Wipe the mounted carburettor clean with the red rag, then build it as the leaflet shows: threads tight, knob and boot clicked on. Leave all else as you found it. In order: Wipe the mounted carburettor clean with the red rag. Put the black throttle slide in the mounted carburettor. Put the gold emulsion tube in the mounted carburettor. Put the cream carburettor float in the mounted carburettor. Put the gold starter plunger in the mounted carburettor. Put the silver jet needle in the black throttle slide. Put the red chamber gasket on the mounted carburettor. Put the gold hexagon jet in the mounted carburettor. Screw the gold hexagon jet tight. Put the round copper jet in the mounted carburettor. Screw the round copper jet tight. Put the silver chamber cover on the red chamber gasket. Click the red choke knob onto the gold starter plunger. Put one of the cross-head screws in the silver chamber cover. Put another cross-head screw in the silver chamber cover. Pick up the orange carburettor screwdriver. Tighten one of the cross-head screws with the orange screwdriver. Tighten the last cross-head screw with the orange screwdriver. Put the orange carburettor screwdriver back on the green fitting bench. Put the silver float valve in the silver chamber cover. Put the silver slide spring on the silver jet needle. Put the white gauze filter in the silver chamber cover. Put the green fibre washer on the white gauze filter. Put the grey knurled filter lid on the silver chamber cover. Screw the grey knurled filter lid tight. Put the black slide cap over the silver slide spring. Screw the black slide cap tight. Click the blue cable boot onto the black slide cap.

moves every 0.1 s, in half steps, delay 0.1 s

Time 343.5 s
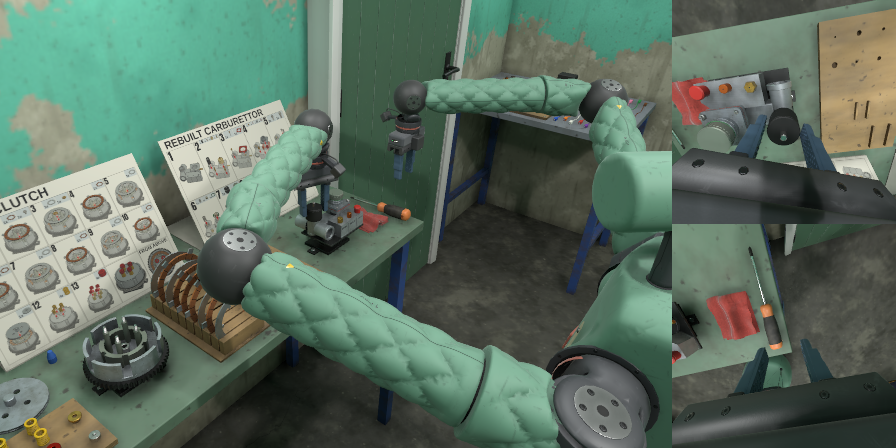C531 R549667593500600500562500579046e676612594 L490671545500600500427500432048e467622420

L502496498500388500500e510480510
L501496496500390500500
L500496498500388500500
L500498498500388500500
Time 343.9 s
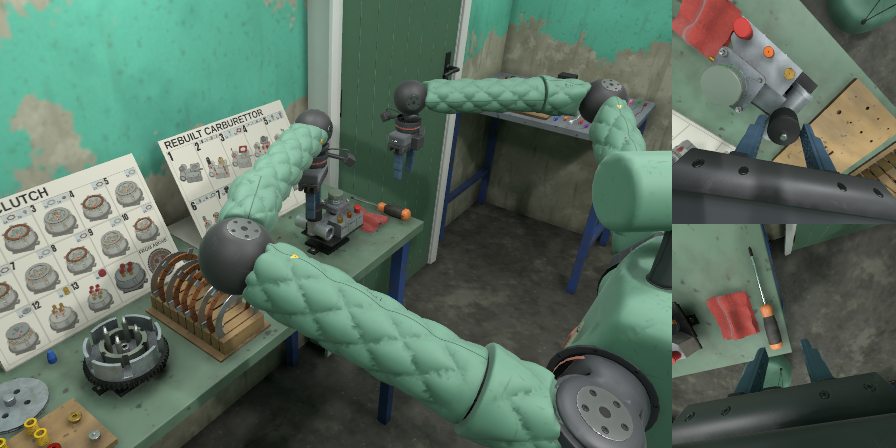C531 R549667593500600500562500579046e676612595 L490671545500600500501500400048e468617420

L500496498500406500460
L501496496500448500460
L501496496500484500460
L501498496500500500490
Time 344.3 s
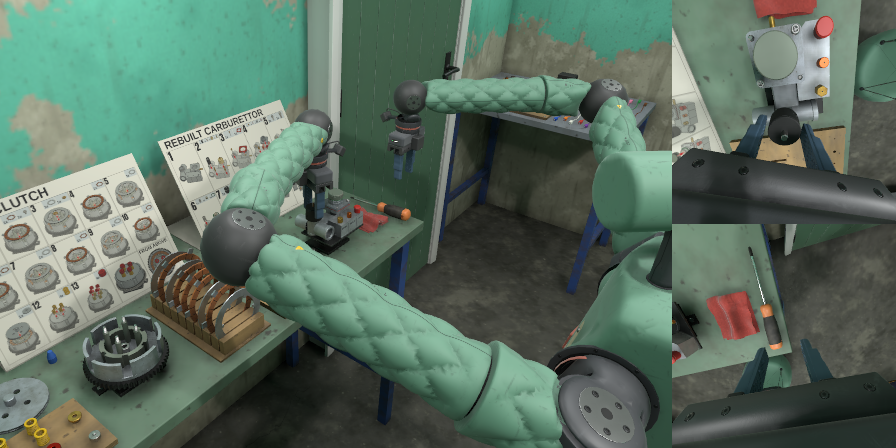C531 R549667593500600500562500579046e676612595 L490671545500600500553500415041e469614420

L502498498500502500490
L502498498500500500490
hold
hold
hold
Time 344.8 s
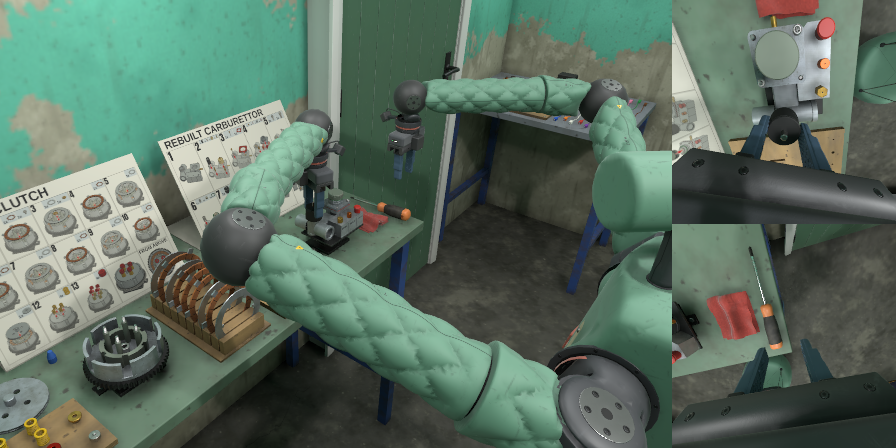C531 R549667593500600500562500579046e676612594 L490671545500600500553500415040e469614420

hold
L501498496500524500500
L501498496500550500500
L501498496500580500500
L502498498500602500500
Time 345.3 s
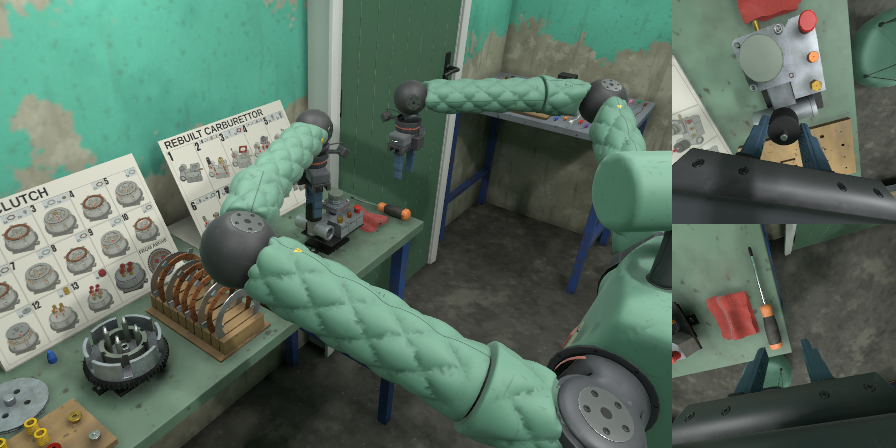C531 R549667593500600500562500579046e676612595 L490671545500600500521500402040e468617420

L502498498500610500500
L501498496500612500500e496530513
L501498496500614500500
L501498496500614500500
